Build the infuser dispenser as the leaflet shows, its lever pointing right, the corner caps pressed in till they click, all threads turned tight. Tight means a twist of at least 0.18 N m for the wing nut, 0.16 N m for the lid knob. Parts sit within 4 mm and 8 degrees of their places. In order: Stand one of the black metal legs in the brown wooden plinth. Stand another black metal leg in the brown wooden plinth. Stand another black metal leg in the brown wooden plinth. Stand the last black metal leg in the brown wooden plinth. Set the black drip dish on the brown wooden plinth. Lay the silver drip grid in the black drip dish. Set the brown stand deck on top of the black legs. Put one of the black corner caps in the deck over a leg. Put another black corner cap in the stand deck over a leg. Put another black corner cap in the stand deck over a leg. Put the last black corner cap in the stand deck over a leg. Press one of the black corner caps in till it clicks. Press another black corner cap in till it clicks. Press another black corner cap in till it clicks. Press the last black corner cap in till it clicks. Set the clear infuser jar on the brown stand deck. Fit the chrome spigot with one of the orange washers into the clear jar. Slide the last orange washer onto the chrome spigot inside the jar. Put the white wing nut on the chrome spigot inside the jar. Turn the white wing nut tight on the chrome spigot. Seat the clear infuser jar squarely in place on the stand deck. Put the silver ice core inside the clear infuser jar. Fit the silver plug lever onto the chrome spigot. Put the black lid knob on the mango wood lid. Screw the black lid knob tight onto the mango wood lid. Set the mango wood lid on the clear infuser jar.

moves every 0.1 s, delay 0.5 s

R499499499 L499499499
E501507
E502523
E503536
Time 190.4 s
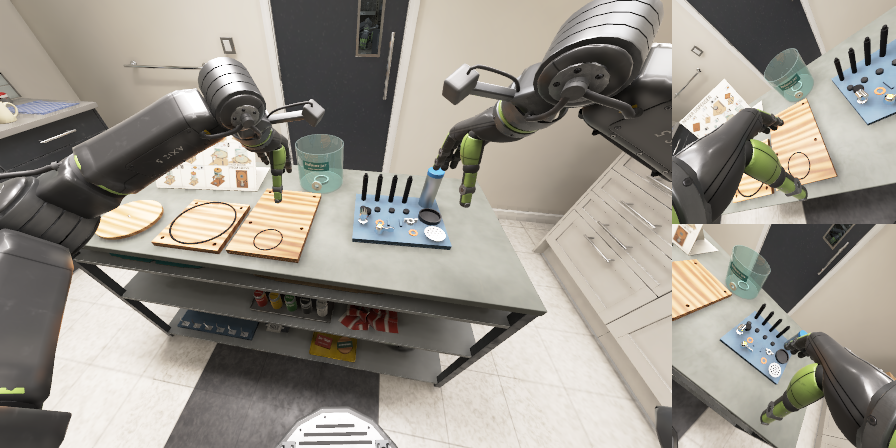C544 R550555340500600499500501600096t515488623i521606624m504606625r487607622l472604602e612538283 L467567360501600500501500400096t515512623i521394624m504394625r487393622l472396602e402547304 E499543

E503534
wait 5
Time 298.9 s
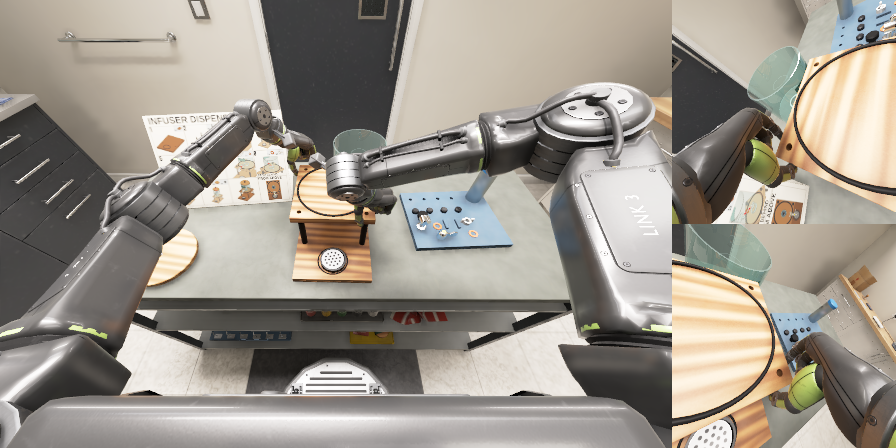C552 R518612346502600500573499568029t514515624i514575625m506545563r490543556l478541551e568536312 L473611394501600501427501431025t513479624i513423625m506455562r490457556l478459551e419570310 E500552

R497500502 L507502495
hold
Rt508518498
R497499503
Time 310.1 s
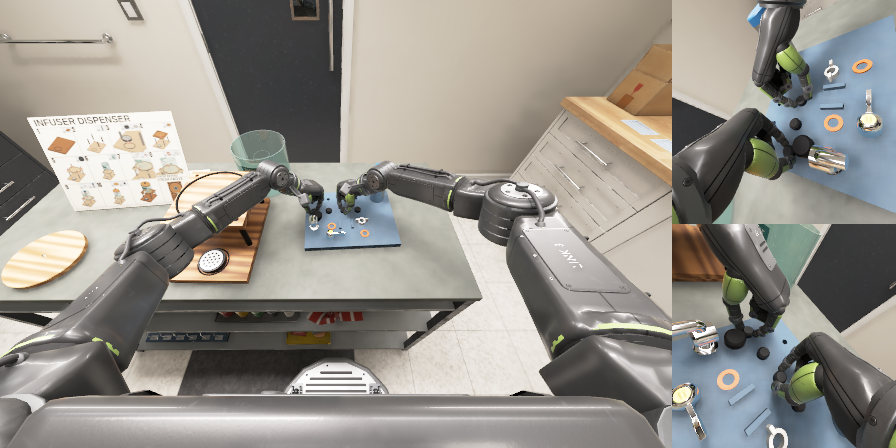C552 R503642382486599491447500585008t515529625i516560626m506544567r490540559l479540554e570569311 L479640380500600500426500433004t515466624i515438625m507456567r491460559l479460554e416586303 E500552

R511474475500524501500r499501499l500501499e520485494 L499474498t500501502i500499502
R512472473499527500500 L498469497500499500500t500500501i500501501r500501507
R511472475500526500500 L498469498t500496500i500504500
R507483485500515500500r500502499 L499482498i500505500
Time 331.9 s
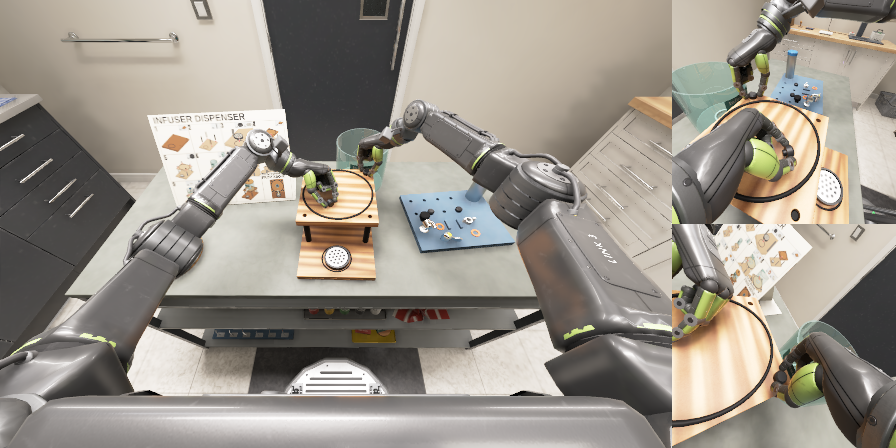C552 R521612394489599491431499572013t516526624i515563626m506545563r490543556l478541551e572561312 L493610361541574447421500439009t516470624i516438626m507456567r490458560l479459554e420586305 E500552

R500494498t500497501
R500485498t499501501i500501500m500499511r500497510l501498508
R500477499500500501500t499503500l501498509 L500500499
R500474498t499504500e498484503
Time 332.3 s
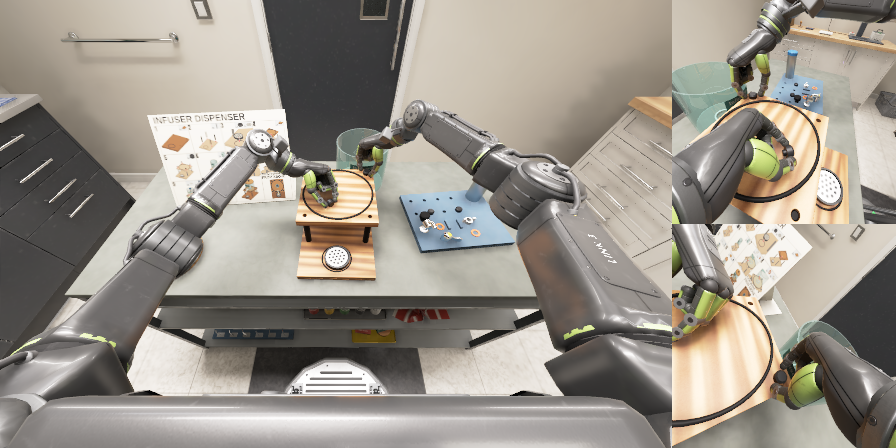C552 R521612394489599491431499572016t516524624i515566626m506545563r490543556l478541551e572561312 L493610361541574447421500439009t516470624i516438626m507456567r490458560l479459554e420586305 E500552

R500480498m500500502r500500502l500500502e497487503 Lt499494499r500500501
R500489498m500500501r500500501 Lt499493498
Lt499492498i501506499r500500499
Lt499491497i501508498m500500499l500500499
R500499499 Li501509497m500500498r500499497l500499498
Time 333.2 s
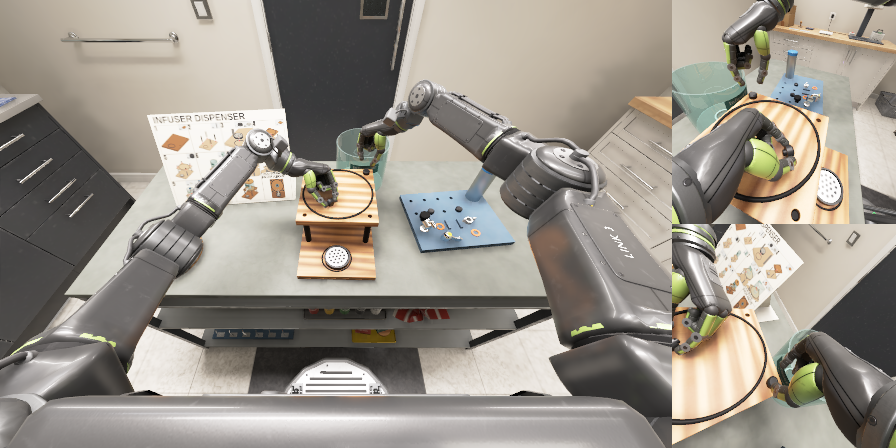C552 R521602393488599490431499572014t515526624i515567626m506543574r490540566l479539559e573555312 L493610361541574447421500439008t516470624i516438626m507456567r490458559l479459554e420586305 E500552

Lt499505500i499493500m500500502r500500502l500500501
L500499498t499503500i499495500r500502503l501502503
Lm500499503r500502504l501501504
Lm500500502l501501504
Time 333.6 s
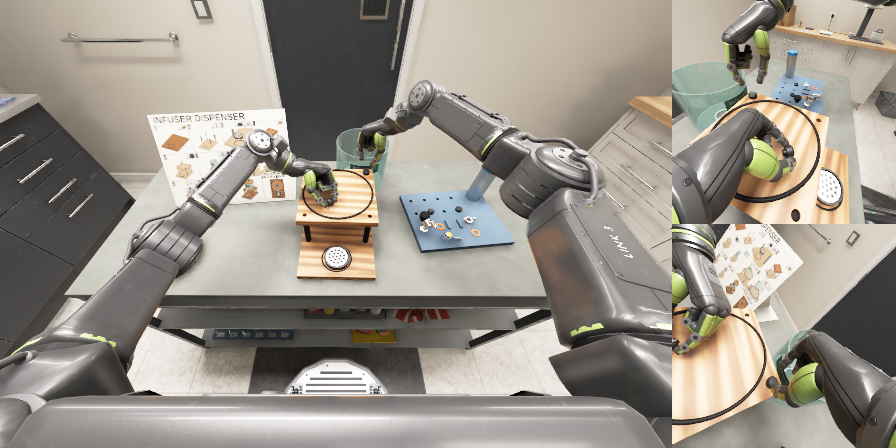C552 R521602394488599490431499572014t515526624i515567626m506543574r490540566l479539559e573555312 L493610361541574447421500439010t516471624i516437626m507456566r490458559l478459553e420586305 E500552

Li500501500m500500502r500500502l500500502
Lm500500502r500500502l500500502
hold
Lm499500502
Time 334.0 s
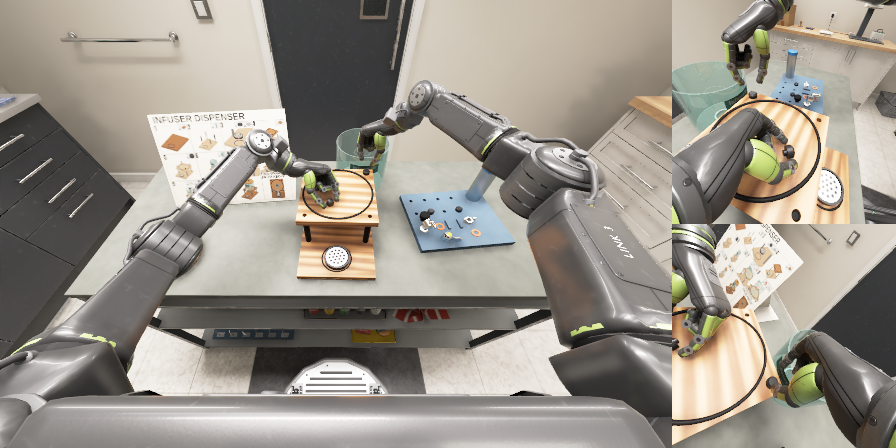C552 R521602393488599490431499572014t515526624i515567626m506543574r490540566l479539559e573555312 L493611361541574447421500439017t515475624i515431626m507456568r490459562l479460556e420586305 E500552

hold
Lm500500502
hold
L500498498m500501501
Lm500501501
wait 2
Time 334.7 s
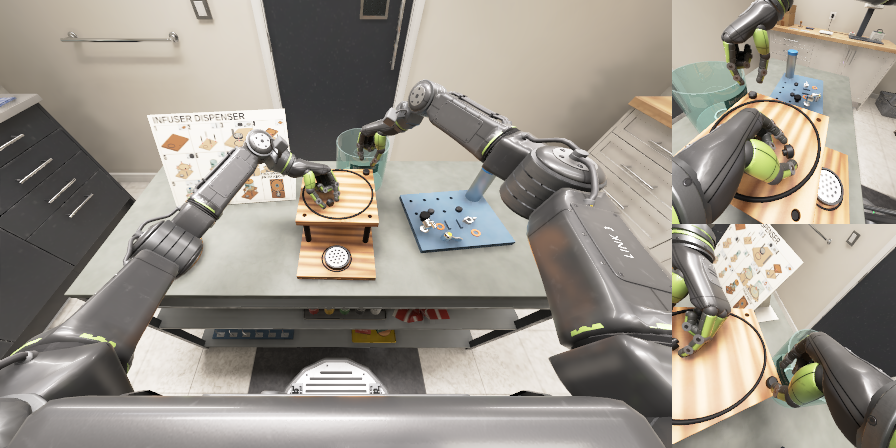C552 R521602393488599490431499572014t515526624i515567626m506543574r490540566l479539559e573555312 L493611361541574447421500439017t515475624i515431626m506456573r490460566l479461560e420586305 E500552

L500495498502500502500t500502500i500497500
L500490496505500504500
L501486495510500508500i500498500
L501487494515500512500
L502489494519501514500
L503493494521501516500
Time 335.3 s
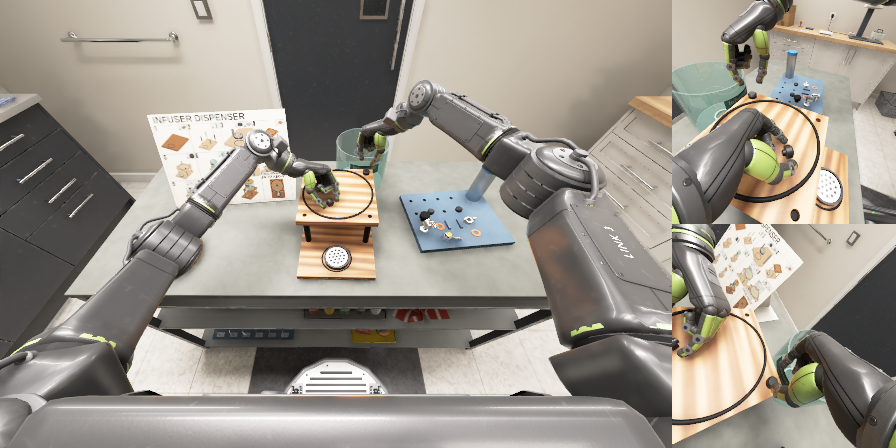C552 R521602393488599490431499572014t515526624i515567626m506543574r490540566l479539559e573555312 L493610360541575447421500439017t515475624i515431626m506457574r490460566l479461560e420586305 E500552

L503496494522500517500
L503497495522500517500
L503497495521500517500e498488504
L503497495522500517500e500487505
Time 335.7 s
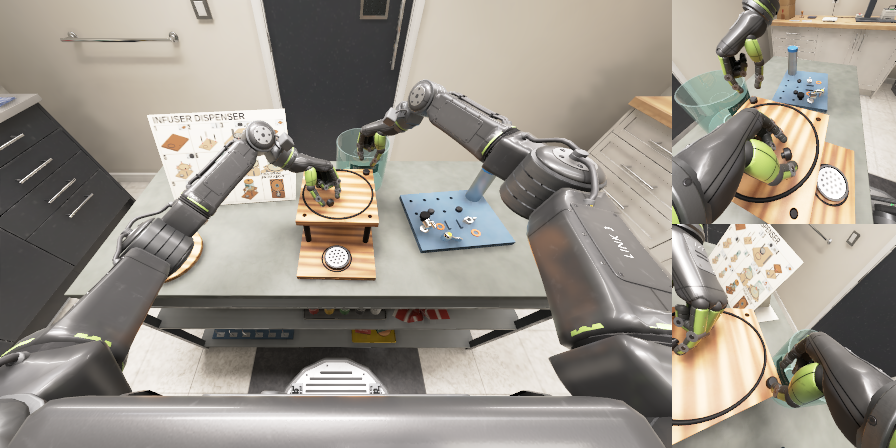C552 R521602393488599490431499572014t515526624i515567626m506543574r490540566l479539559e573555312 L493606359530587462421500439020t515477624i515429626m506457574r490460566l479461560e415583304 E500552

L503498495522500517500e504491505
L503500494522500517500
L504501494522501517500
L503501495522501517500
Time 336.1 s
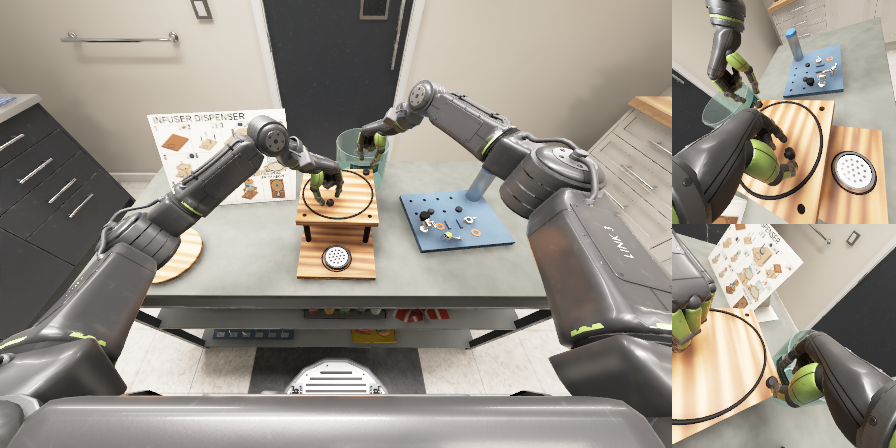C552 R521602394488599490431499572014t515526624i515567626m506543574r490540566l479539559e573555312 L493605359506600492421500439020t515477624i515429626m506457574r490460566l479461560e412579305 E500552

L503501496522500517500
L503502496522500517500
L502503496522500518500
L502503496521500517500
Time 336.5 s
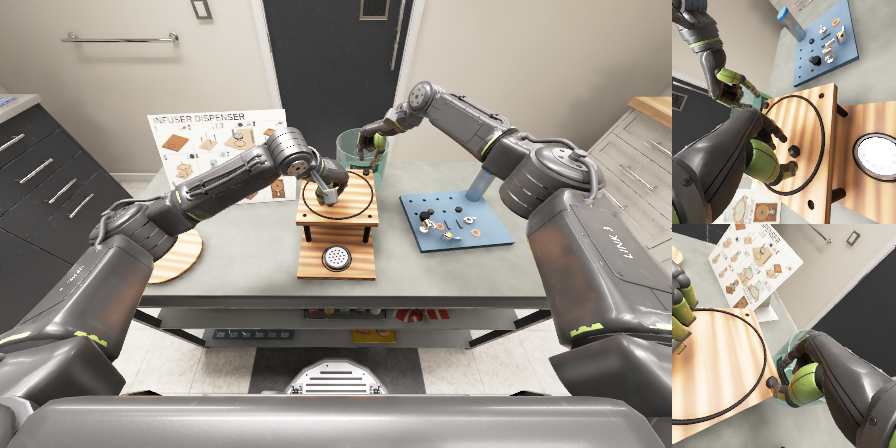C552 R521602394488599490431499572014t515526624i515567626m506543574r490540566l479539559e573555312 L493605358481595525421500439020t515477624i515429626m506457574r490460566l479461560e413577307 E500552

L502501496518500514500e513500504
L500501497514500510500e510499503
L500500499508500506500
hold
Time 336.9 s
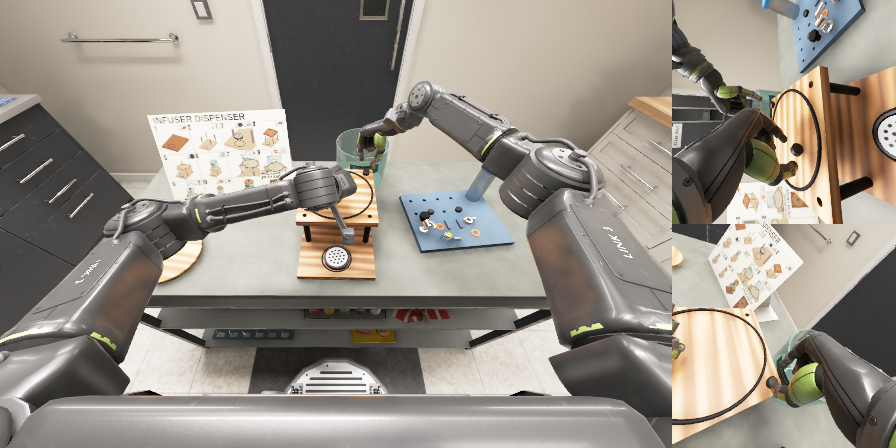C552 R521602394488599490431499572014t515526624i515567626m506543574r490540566l479539559e573555312 L494605358459574553421500439020t515477624i515429626m506457574r490460566l479461560e419577309 E500552

hold
hold
hold
L499499499
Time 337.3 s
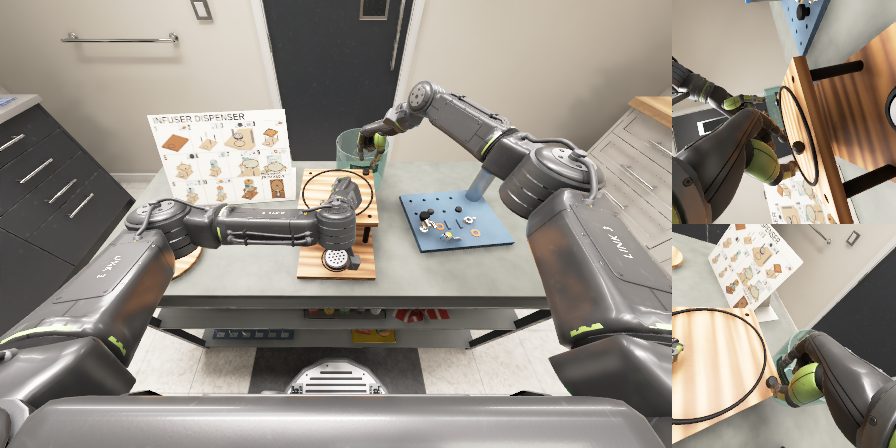C552 R521602394488599490431499572014t515526624i515567626m506543574r490540566l479539559e573555312 L494606358448551568421500439020t515477624i515429626m506457574r490460566l479461560e424577310 E500552

hold
L499500499
hold
L499499499
hold
L499499499
L499504499
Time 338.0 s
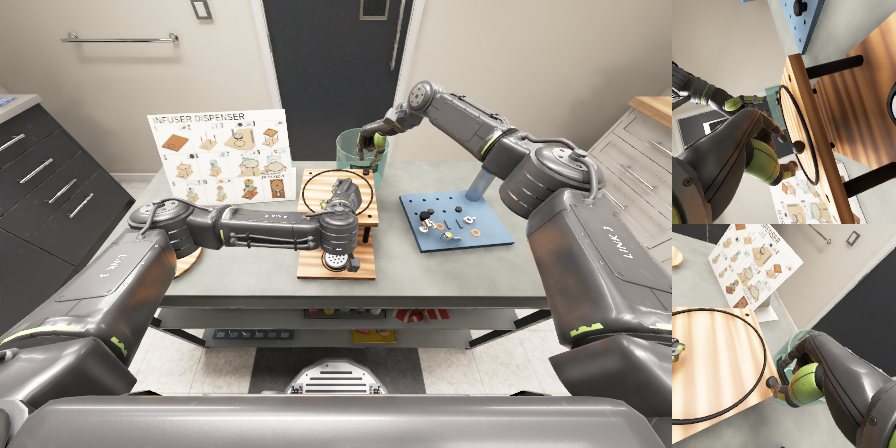C552 R521602394488599490431499572014t515526624i515567626m506543574r490540566l479539559e573555312 L494606358447550569421500439020t515477624i515429626m506457574r490460566l479461560e424577310 E500552

L500508499
L500510498
L500510498
L499507498
hold
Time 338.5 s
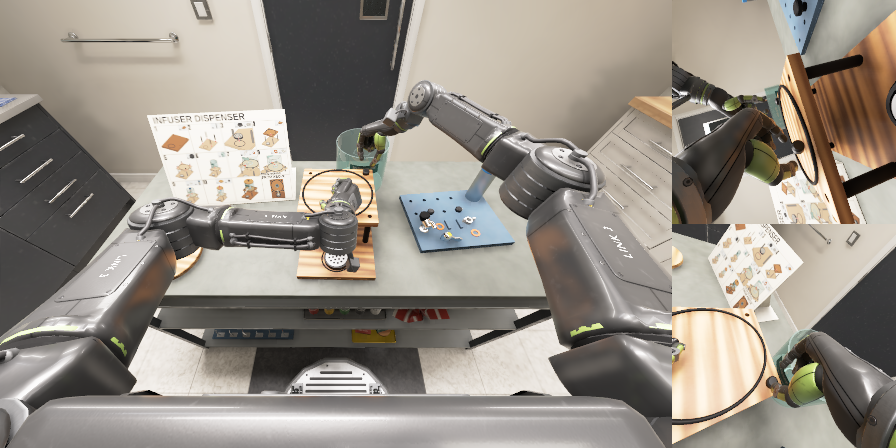C552 R521602394488599490431499572014t515526624i515567626m506543574r490540566l479539559e573555312 L494606358447550568421500439020t515477624i515429626m506457574r490460566l479461560e424577310 E500552

hold
hold
Lt500495500i500506500
hold
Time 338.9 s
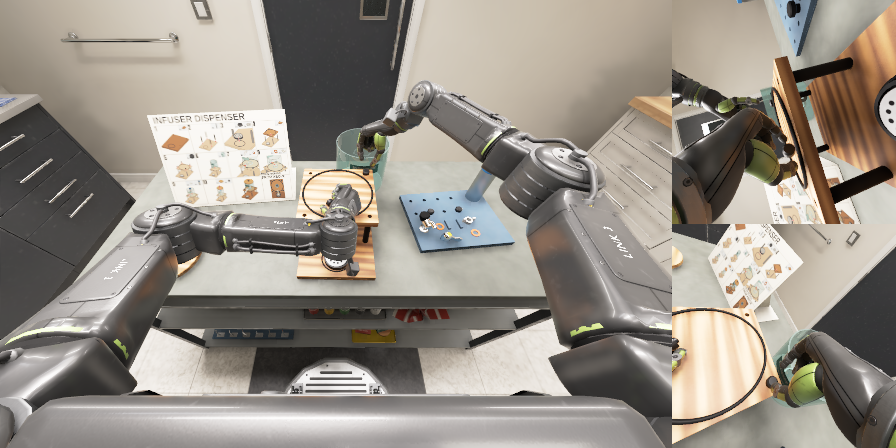C552 R521602394488599490431499572014t515526624i515567626m506543574r490540566l479539559e573555312 L494611358447550568421500439020t515477624i515429626m506457574r490460566l479461560e424580309 E500552

Lt500495500i500506500
Lt500496500i500506500
Lt500496500i500506500
Lt500496500i501507500
Lt500499500i501504499
Lt500494498i501507497m500500499r500499499l500500499
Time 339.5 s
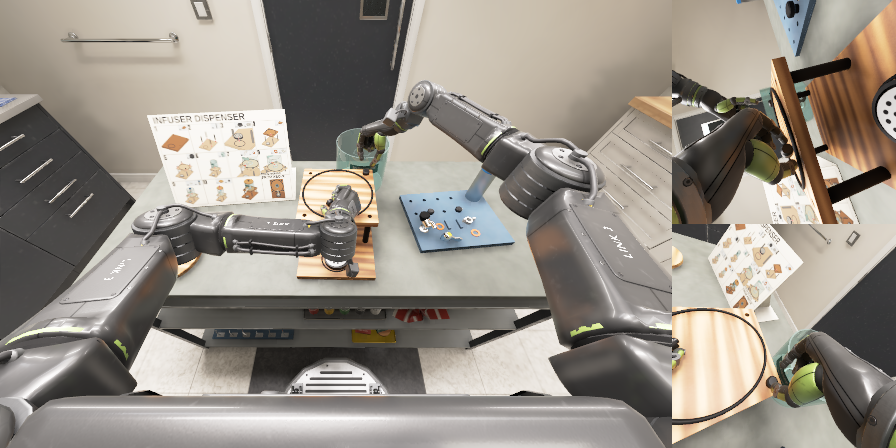C552 R521602394488599490431499572014t515526624i515567626m506543574r490540566l479539559e573555312 L494611358447550568421500439012t515473624i515434626m506457574r490460566l479461560e424580309 E500552

Lt501490497i502511496m500500497r500500497l500500497
Lt501489497i501509497l501500497
Lt501489497i501510497m500500497r500500497
Lm500500497r500500497l501499498
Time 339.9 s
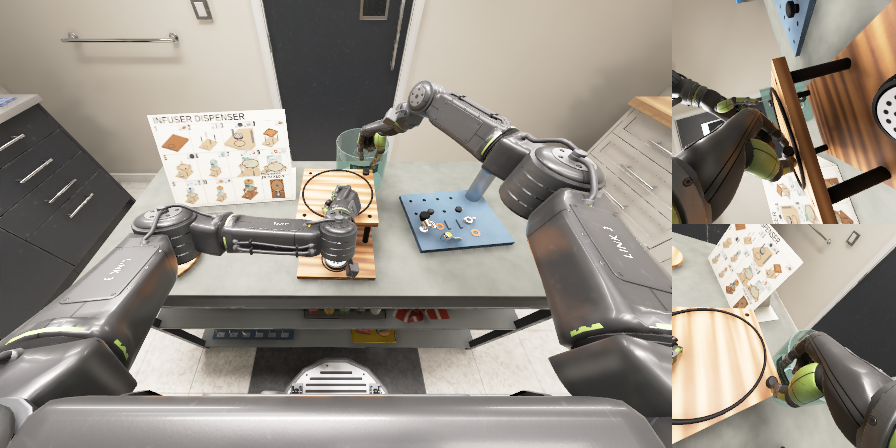C552 R521602394488599490431499572014t515526624i515567626m506543574r490540566l479539559e573555312 L494611358447550568421500439009t515471625i515438627m506457574r490460566l479461560e424580309 E500552

Lm500500497l500500498
Lm500500497r500500497l500500498
Lm500500497l500500498
L500497499m500500497r500499497l500499498
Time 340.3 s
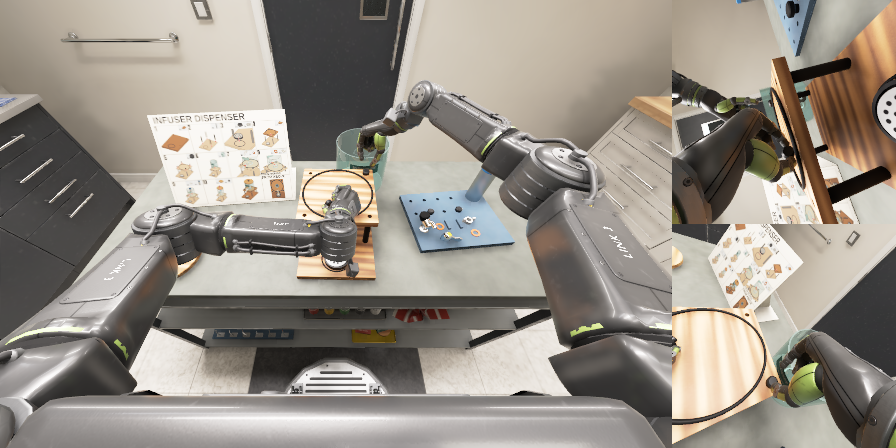C552 R521602394488599490431499572014t515526624i515567626m506543574r490540566l479539559e573555312 L494611358447550568421500439008t515471624i516439625m506456571r490460563l479461557e424580309 E500552

L500494499
L499490499498499498500m500500497l500499498
L496486499495499495500
L492487498489499490500m500499498r499499499l500499498
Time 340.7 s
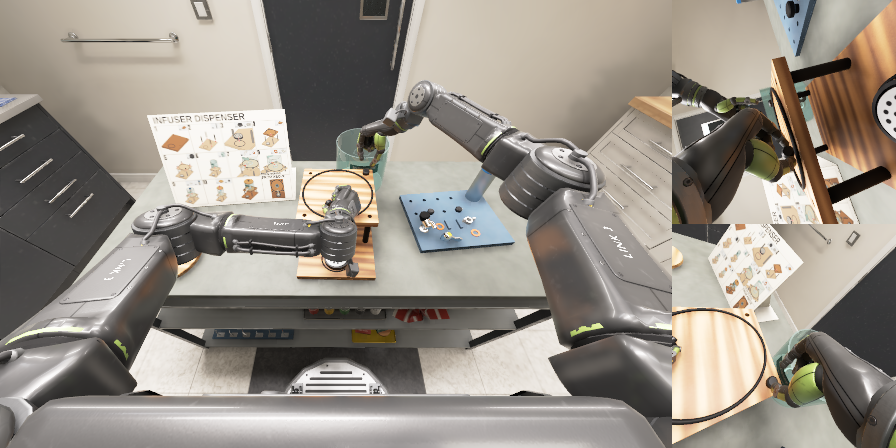C552 R521602394488599490431499572014t515526624i515567626m506543574r490540566l479539559e573555312 L494611358447550568421500439008t515470624i515439625m507456568r490460560l479460555e424580309 E500552

L489492497484499486500
L486495497481499484500
L486496497480499483500r500498499
L486496497480499483500e475496491
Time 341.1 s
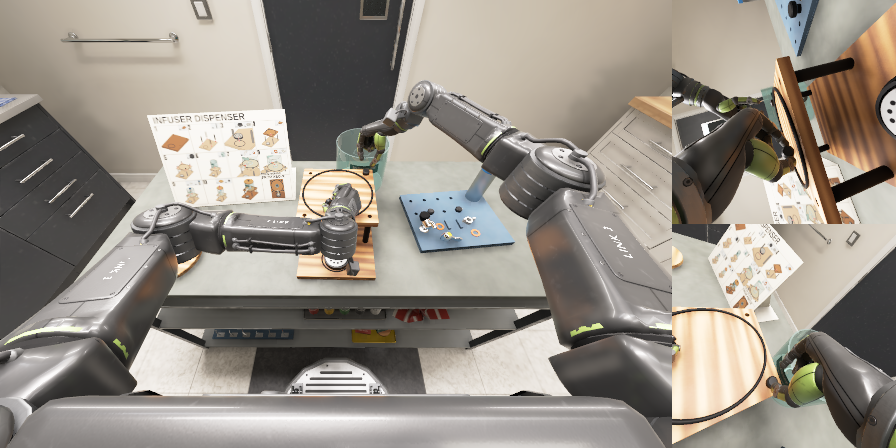C552 R521602394488599490431499572014t515526624i515567626m506543574r490540566l479539559e573555312 L494608358447552567421500438008t515470624i515439625m507456565r490459557l478459552e423578309 E500552

L487497497480499483500e476497490
L487497497480498483500e477499489
L487498497480498483500
L486498498480499483500
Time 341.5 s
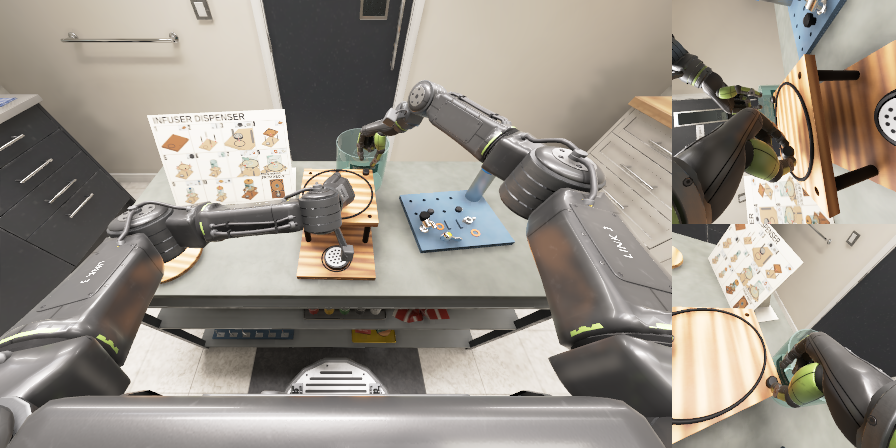C552 R521602394488599490431499572014t515526624i515567626m506543574r490540566l479539559e573555312 L489606356460576551422501437008t515470624i515439625m507455563r490458557l478458551e413578306 E500552

L486498498480499483500
L486499497480499482500
L487500497480499483500
L487500498480499483500
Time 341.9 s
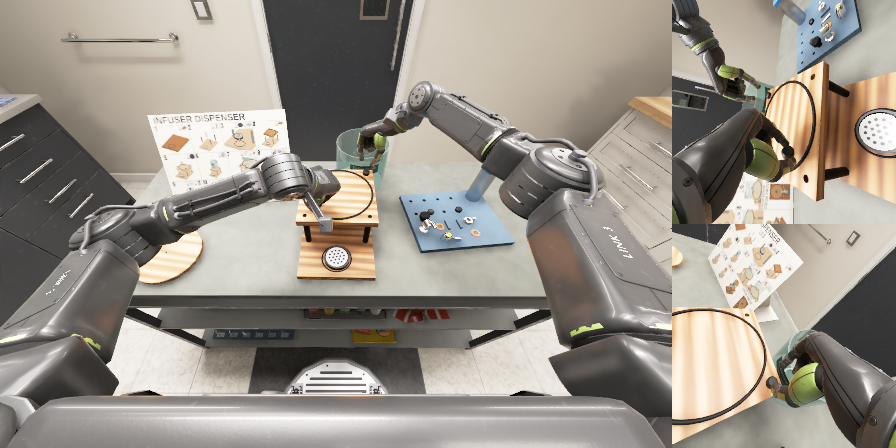C552 R521602394488599490431499572014t515526624i515567626m506543574r490540566l479539559e573555312 L485606355481595524424501435008t515470624i515439625m507455563r490457556l478458551e404577302 E500552

L487499498480499483500
L488500497482499484500
L491500497486499487500
L495500498491499492500
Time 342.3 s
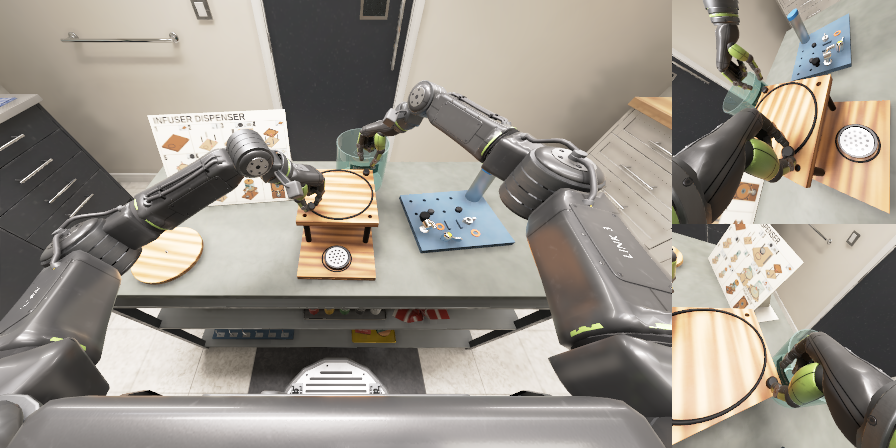C552 R521602394488599490431499572014t515526624i515567626m506543574r490540566l479539559e573555312 L480606353507600495425502434008t515470624i515439625m507455563r490457556l478458551e397579297 E500552

L498499498496500497500
hold
hold
L501499499
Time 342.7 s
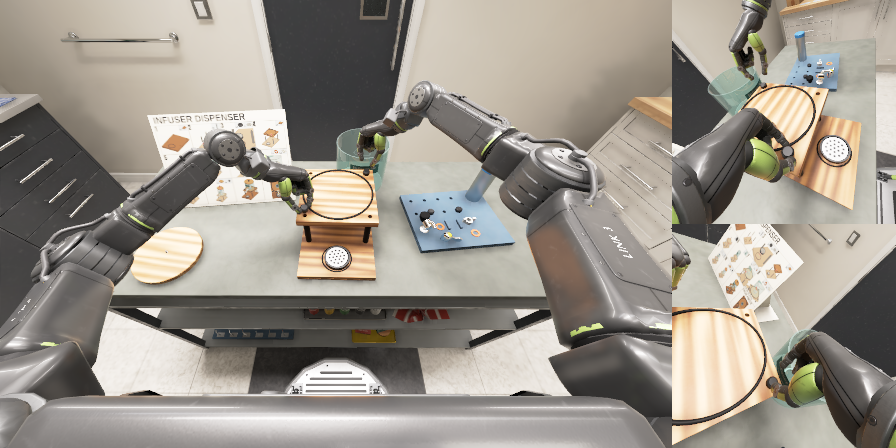C552 R521602394488599490431499572014t515526624i515567626m506543574r490540566l479539559e573555312 L475606352530590469426501433008t515470624i515439625m507455563r490457556l478458551e395582294 E500552

hold
L501499499
L502499499
hold
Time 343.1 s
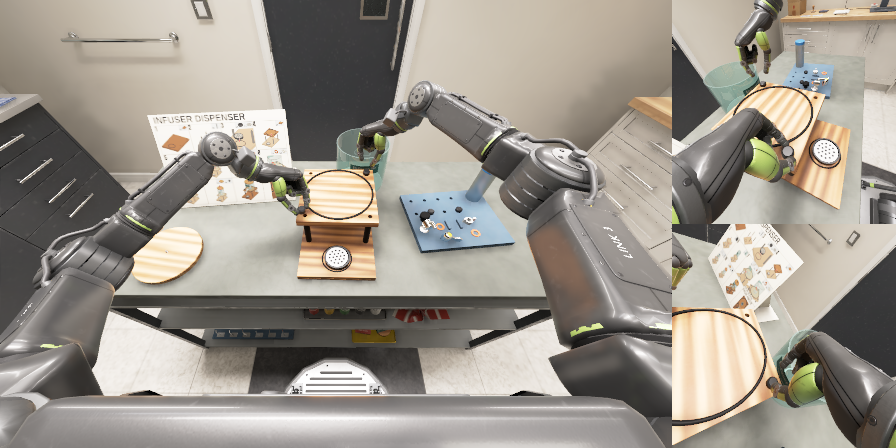C552 R521602394488599490431499572014t515526624i515567626m506543574r490540566l479539559e573555312 L474606351534587463426501432008t515470624i515439625m507455563r490457556l478458551e396583294 E500552

hold
hold
L502505499499500500500
L503510500
L502511500
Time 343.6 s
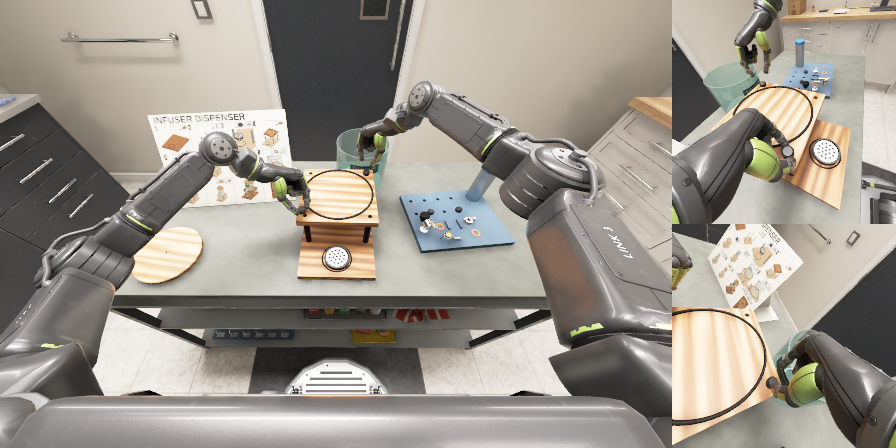C552 R521602394488599490431499572014t515526624i515567626m506543574r490540566l479539559e573555312 L475606351534587464426500432008t515470624i515439625m507455563r490457556l478458551e396583294 E500552

L501509500
hold
L500501498
hold
hold
